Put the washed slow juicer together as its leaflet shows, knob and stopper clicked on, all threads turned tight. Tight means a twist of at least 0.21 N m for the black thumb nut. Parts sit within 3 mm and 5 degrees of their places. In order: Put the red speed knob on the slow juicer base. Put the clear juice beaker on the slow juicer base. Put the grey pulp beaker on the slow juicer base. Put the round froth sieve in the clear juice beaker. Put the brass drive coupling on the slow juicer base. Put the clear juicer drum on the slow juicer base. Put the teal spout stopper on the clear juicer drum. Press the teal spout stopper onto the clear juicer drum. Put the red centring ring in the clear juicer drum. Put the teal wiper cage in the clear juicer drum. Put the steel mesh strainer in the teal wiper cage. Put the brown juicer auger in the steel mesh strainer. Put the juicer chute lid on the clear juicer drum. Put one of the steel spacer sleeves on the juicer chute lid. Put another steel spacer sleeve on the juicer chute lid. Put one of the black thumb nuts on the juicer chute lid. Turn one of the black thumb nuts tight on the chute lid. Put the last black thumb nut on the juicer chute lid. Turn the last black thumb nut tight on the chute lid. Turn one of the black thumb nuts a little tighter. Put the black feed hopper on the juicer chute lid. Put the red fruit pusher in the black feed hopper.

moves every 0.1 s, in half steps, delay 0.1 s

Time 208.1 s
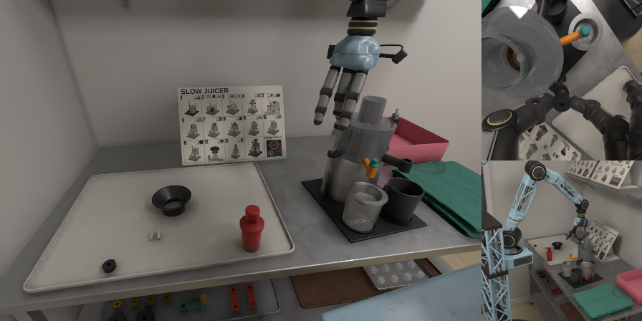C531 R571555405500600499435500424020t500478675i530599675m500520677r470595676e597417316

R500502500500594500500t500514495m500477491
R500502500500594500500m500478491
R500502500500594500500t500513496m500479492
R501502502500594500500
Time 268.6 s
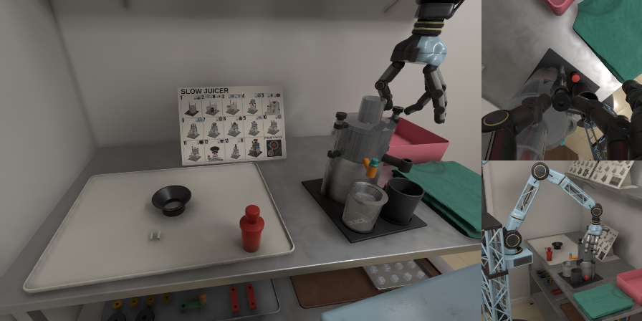C531 R616555418500600500581500442030t500472676i530597676m500525677r470598676e582422327

R500500500500406500500i500517490r500514491
R499500498500406500500i500516490r500515490
R499500498500406500500i500516489m500501500r500515489
R500498500500406500500i500512490r500513490
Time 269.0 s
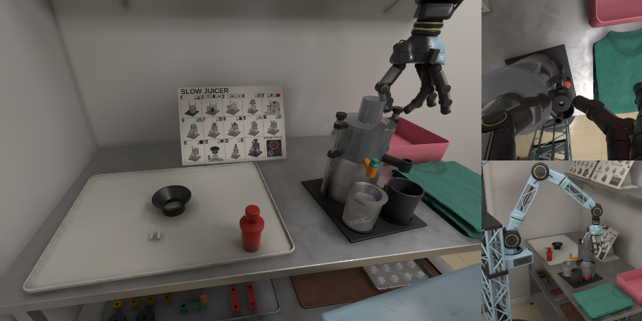C531 R616555418500600500600500505033t500470676i530611668m500527678r470610668e587421326

R500500500500406500500
R498500501500408500500i500503497r500505496e529500494
R499500498500408500500i500505496r500503498
R502498499500406500500i500505496
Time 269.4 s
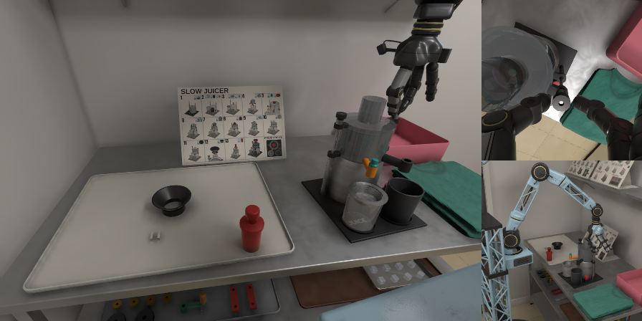C531 R615555418500600500575500566033t500471675i530619662m500527678r470623658e592421324

R500500500500406500500i500505496
R500500500498406501500
R500500500498408501500m500499500
R500500500500408500500t500504500m500496500
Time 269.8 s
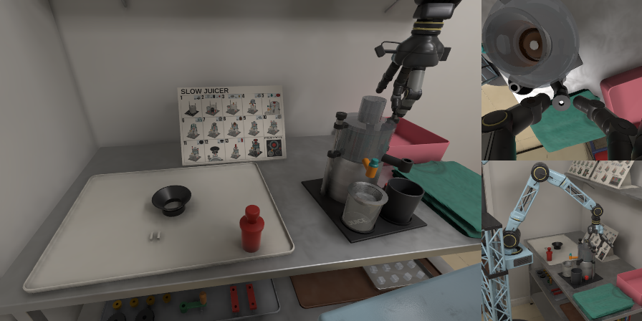C531 R616555418500600500519500598033t500471675i530624658m500527678r470625657e597421323

R500500500500406500500m500495500
R500500500500406500500
R500500500500406500500t500504500m500495500
R500500500500414500500t500504500m500495500
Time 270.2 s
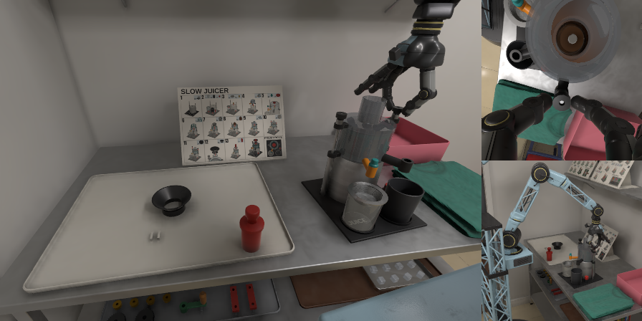C531 R616555418500600500454500589026t500474675i530625657m500523678r470625657e601421323

R500498500500444500500t500502500i500499501m500496499
R500500500500478500500t500506498i500496504m500488496r500497503
Rt500511496i500493506m500481492r500493506
Rt500512495i500492507m500480492r500491508
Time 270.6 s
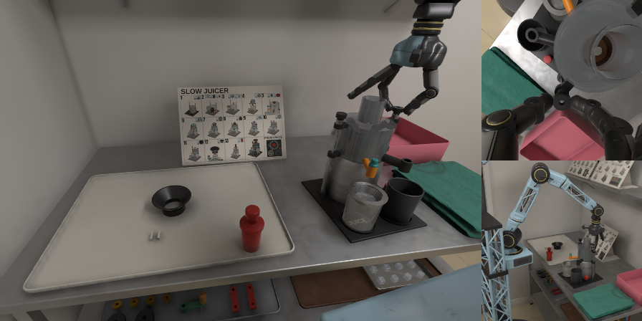C531 R616555418500600500422500562023t500475676i530624658m500522678r470624658e604421322

Rt500513495i500490507m500479492r500492506
R501498498500520500500i500493505r500492506
R500498500500554500500i500494504r500493505
R500498500500582500500t500511496i500492505m500482493
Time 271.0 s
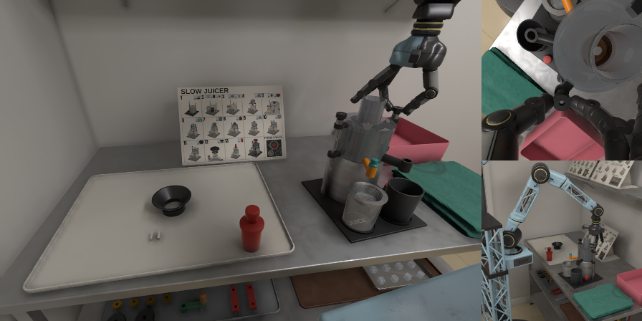C531 R616555418500600500425500566021t500477675i530612668m500521678r470611668e604421322

R500498500500594500500t500512496m500480492
R499498498500596500500i500494504r500501499
R500498500500594500500i500495503
R500498500500594500500
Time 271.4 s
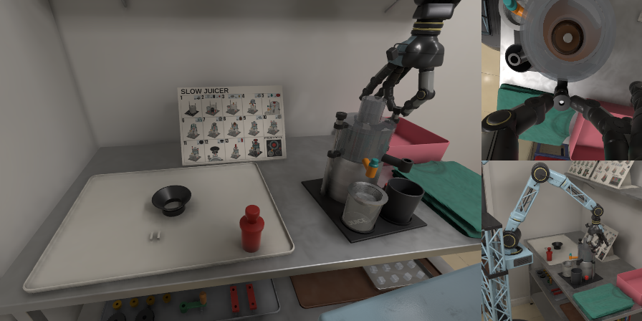C531 R616555418500600500477500597021t500477675i530604672m500521678r470606672e599421323

R500498500500594500500i500499500
R500498500500594500500
R500498500500594500500t500513496i500499500
R500498500500594500500i500497501e484500502
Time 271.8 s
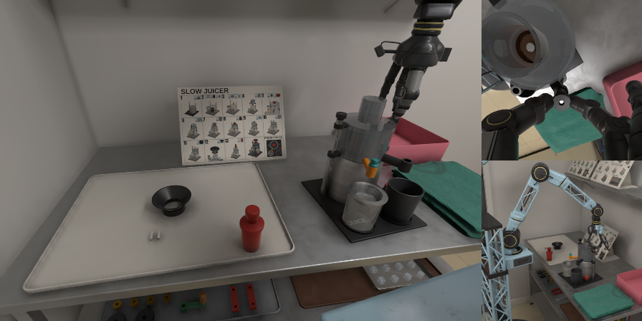C531 R616555417500600500542500591021t500476675i530601674m500521678r470603674e595421324

R500498500500594500500
R500498500500594500500i500496502
R500498500500594500500
R500498500500594500500
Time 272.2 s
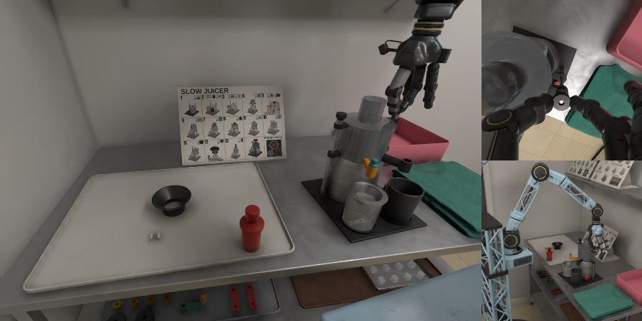C531 R616555417500600500589501545021t500476676i530598675m500520678r470603674e591421325

R500498500500594500500
R500498500500592500500
R500498500500592500500
R500498500499594498500
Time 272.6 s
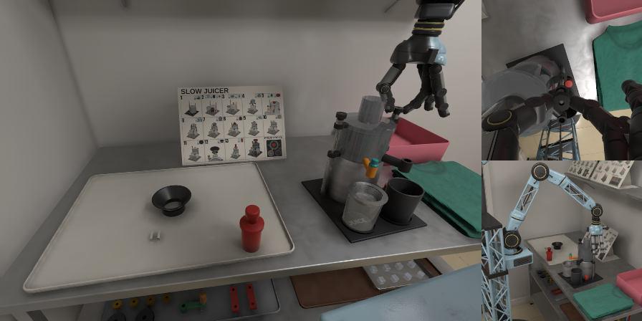C531 R616555417499600500598501481021t500476676i530596676m500521678r470603674e586421326

R500500500499594498500
R501500502500594500500
R500498500500590500500t500510496i500499500m500484494r500505497
R500498500500560500500t500504499m500494498r500502499
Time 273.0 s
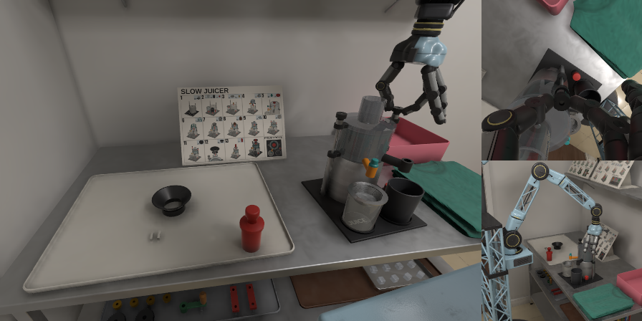C531 R616555417500600500565500424021t500477676i530596676m500521678r470603674e581422327

R500496500500526500500t500499500i500501500m500501500r500499500
R502498499i500501500r500498501
R502500499500496500500t500499500
R500502500499466498500t500499500m500500499
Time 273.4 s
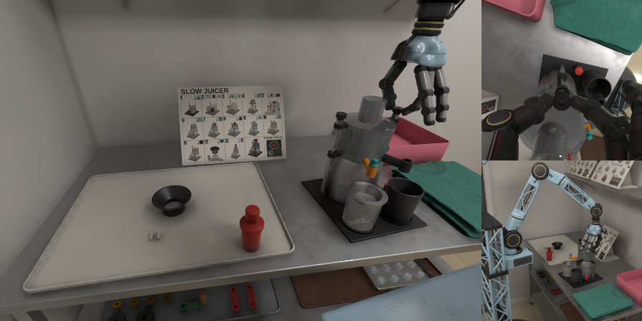C531 R616555417500600500542500409024t500475676i530596676m500523678r470602674e578423328

R500502500500430500500t500497500i500503498m500502500r500503498
R500500500500410500500t500495500m500505500
R502500499500406500500
R500500500500406500500t500498500i500510495r500506496
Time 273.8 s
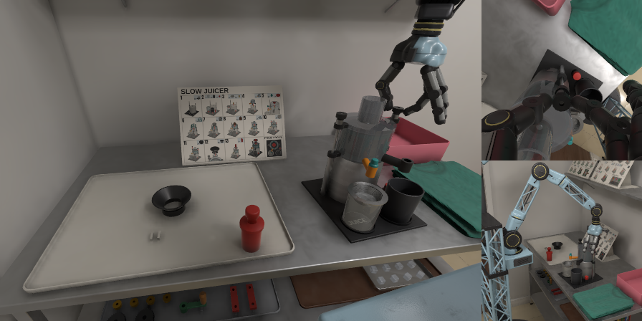C531 R616555417500600500574500433029t500472676i530598675m500525678r470605672e581422327

R500500500500406500500i500517490m500501500r500513491e533496493
R500500500500406500500i500518489r500514490
R500500500500406500500i500514490r500512491
R498500501500406500500i500510492r500508493
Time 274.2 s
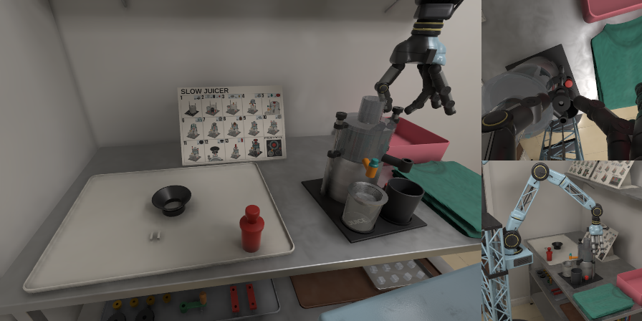C531 R616555417500600500600500493034t500470676i530614666m500528678r470616664e587421326

R498498501500406500500i500506494
R499500498500406500500
R499500498500406500500i500503497r500504496
R500500500500408500500
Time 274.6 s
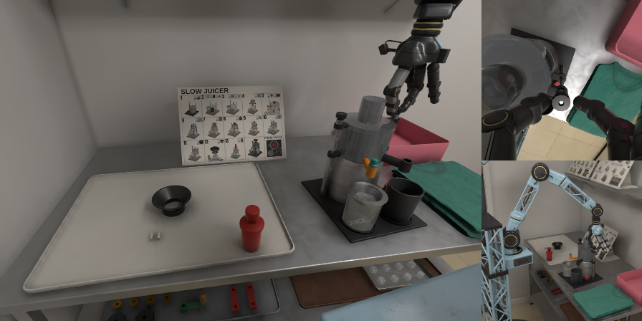C531 R616555418500600500583500556034t500471676i530620661m500528678r470621660e592421325

R502498499500408500500i500505496r500505496
R500498500500406500500i500505496r500503497
R499500498500406500500r500503497
R500500500498406501500t500502500i500501499m500498500
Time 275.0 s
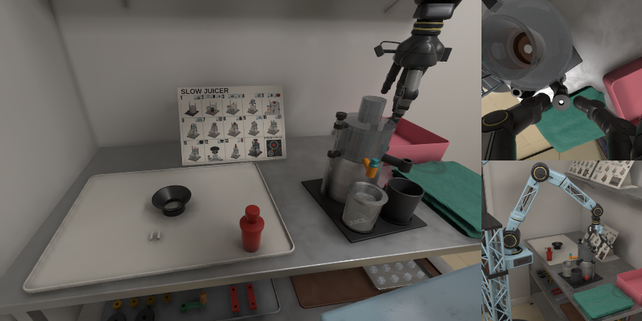C531 R616555418500600500530500595034t500471676i530624658m500528678r470624658e596421324

R502500499498406501500t500505500m500495500
R500500500500408500500t500505500
R500500500500408500500t500505500m500495500
R500500500500406500500t500505500m500495500
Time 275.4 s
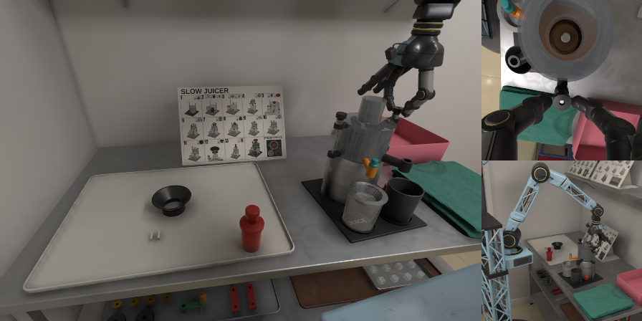C531 R616555417500600500465500594027t500474676i530623658m500524678r470625657e600421323

R500500500500434500500t500502499m500498499
R500500500500502500500t500506497i500499500m500490496r500496504
R500500500500564500500t500511496i500495504m500482493r500493506
R500500500500592500500t500513495i500492506m500479492r500493506
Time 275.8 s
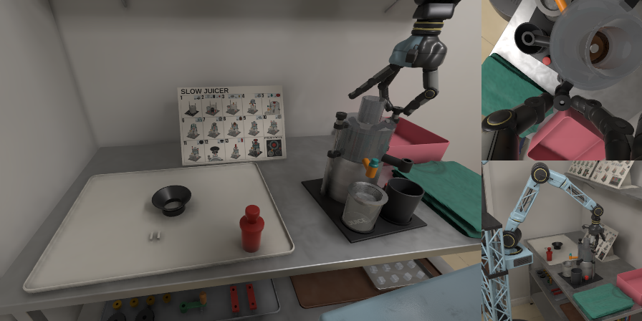C531 R616555417500600500431500573023t500476676i530622659m500523678r470624657e603421322

R500498500500596500500i500493505r500492506
R500498500500594500500i500496503r500492506e484498502
R500498500500594500500i500499501r500492506
R500498500500594500500r500492505
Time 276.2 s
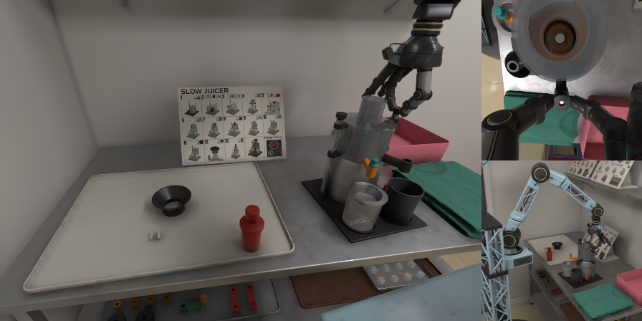C531 R616555417500600499490501599021t500477675i530608670m500521677r470615665e599421323

R500498500500594500500i500500499r500492505
R500498500500594500500r500492505
R500498500502594499500i500499500r500492504
R500498500500594500500i500493504r500494503
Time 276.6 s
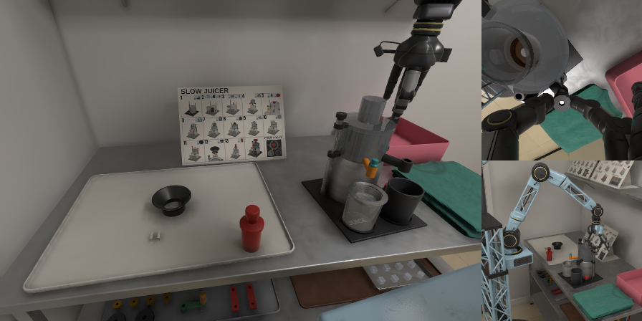C531 R616555417500600499554501584021t500477675i530607670m500521677r470605672e594421324

R500498500500594500500
R500500500500594500500i500493504r500496502
R500498500500592500500
R500498500500592500500
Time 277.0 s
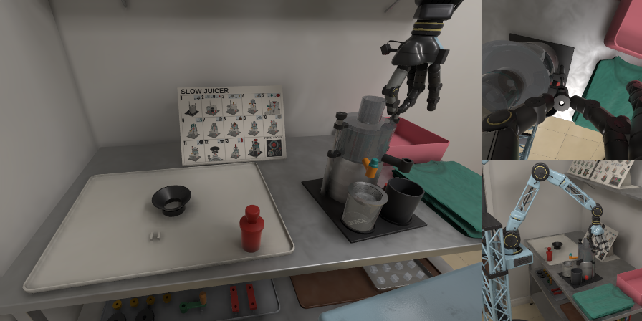C531 R616556417500600500594500533021t500477675i530601674m500521677r470599675e590421325

R500498500500594500500i500498501r500497501
R500498500500594500500
R500498500500594500500
R500498500500594500500
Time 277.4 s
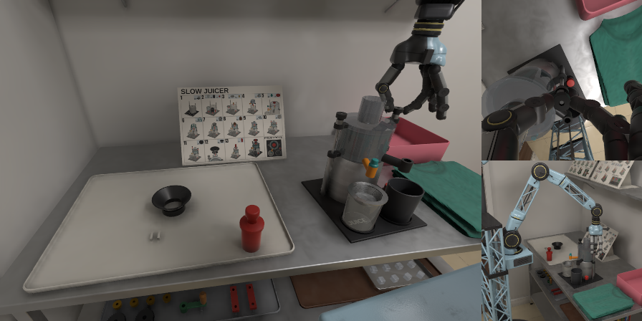C531 R616555417499600500595501468021t500477675i530599675m500521677r470594676e585422326

R500498500500594500500
R500498500500592500500t500512496i500499500m500483494
R500498500500566500500t500505499m500492498e486502502
R500496500500532500500t500499500i500501500m500499500
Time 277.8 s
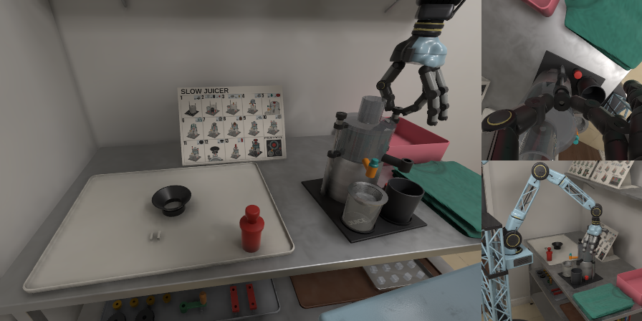C531 R616556417500600500555501416021t500477675i530598675m500521677r470594677e579422328

Ri500501500m500500499
R500500500m500501499
R500502500t500499499
Rt500498500m500501500
